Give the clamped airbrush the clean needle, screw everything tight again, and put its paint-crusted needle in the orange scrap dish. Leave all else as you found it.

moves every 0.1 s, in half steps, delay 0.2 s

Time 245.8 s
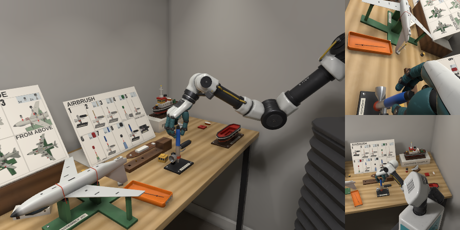C518 R503597481500600502417501444022t515528624i524566625m506566625r490540566l479539560e595575483

R502494498498414500500
R502494498498424500500
R502494496498444500500
R504494497500472500500
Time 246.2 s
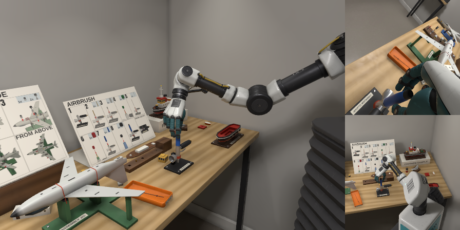C518 R503597481500600501474500404022t515528624i524566625m506566625r490540566l479539560e581560483

hold
hold
R502494498500500500500
hold
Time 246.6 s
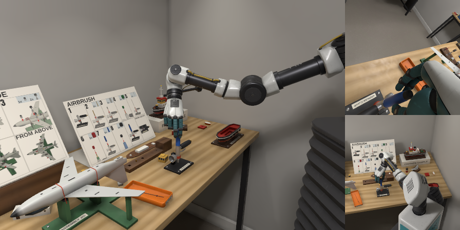C518 R503597481500600500499500400022t515528624i524566625m506566625r490540566l479539560e574552480

R502496496
hold
hold
hold
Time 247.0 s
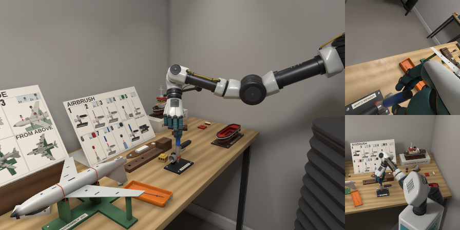C518 R503597481500600500499500400022t515528624i524566625m506566625r490540566l479539560e574552480

hold
hold
R504496499
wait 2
Ri500498500m500499500
Rt500504500i500495500m500495500
Ri500495500
Rt500504500i500494500m500495500
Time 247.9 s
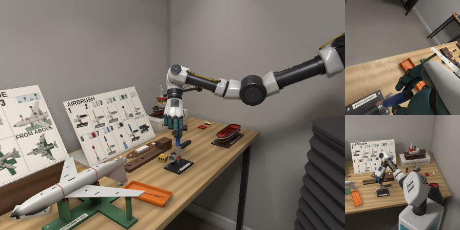C518 R503597481500600500499500400022t515528624i524565626m506565625r490540566l479539560e574552480

Rt500504500i500494500m500495500
Rt500499500i500494500m500495500
Ri500499500m500498500
Rt501507498i499496498m500498498l500500499
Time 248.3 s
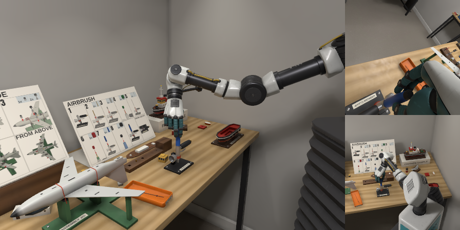C518 R503597481500600500499500400012t515532624i524559626m506559626r490540566l479539560e574552480

Rt501515496i498494497m500496497r500500497l500500497
Rt502518494i498491496m500493496
Rr500500497
R502496498502518500500t502515495i498491497m499492497r500500497l501501498
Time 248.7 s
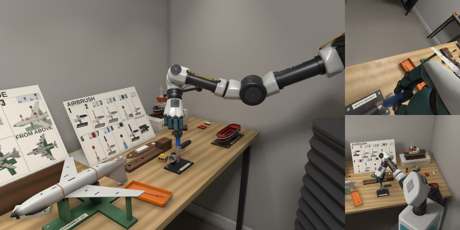C518 R503597481500600500499500400009t515533624i524558625m506558625r490540564l479539557e574552480

R502496498502546500500l501501498
R504496499500566500500r500500497l501501498
R504496499500580500500r500500497l500500498
R502498498500596500500
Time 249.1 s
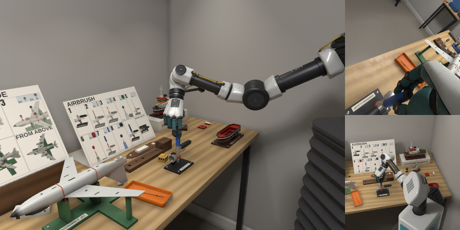C518 R503597481500600500479501402009t515533624i524557625m506558625r490540561l479540555e578557482

R502498498500608500500r500501497l500500498
R502498498500616500500
R502498498502618500500
R502498496502620500500r499501499l500501499
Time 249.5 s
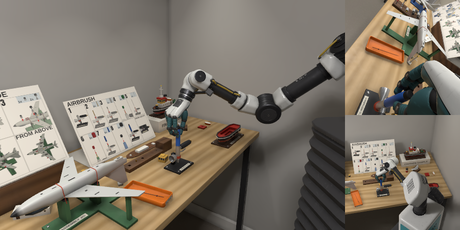C518 R503597481501600500417500445009t515533624i524557625m506558625r491541557l479540552e595575484

R502498498502620500500
R502498498502620500500
R502498498502620498500t501515495r500502499l500501499
R502498498502620498500
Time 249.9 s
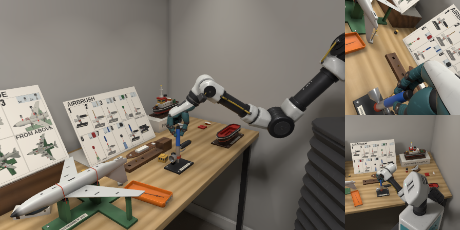C518 R503597481500600499401500513009t515533624i524557625m506558625r490541557l478541552e599581472

R502498498502620498500
R502498496502620498500
R502498496502620498500
R502498498500618498500
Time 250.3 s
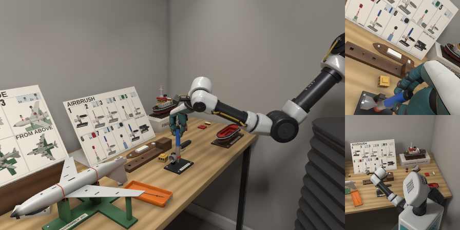C518 R503597481499600499443500582009t514533624i524557625m506557625r490543556l478542551e593579454

R502496498500610498500
R502496498500594498500
R502496498500580500500
R502496498500572500500
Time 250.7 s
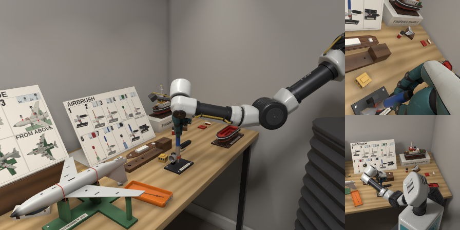C518 R503597481500600500524500597009t514533624i524557625m506558625r490543556l478542551e576561449

R502496498500550500500
hold
hold
hold
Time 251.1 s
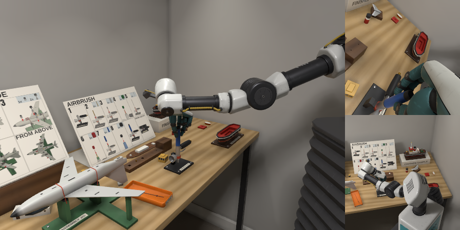C518 R503597481500600500555500583009t514533624i524557625m506558625r490543556l478542551e569548450

R502496498500502500500t502510497i499495498m500496498
Rt500502500i500499500m500499500
Rt500498500i500502500m500502500
R502496498500502502500t500496500i500504500m500504500
R504496499500504502500t500495500i500508500m500507500r500499501l500499501
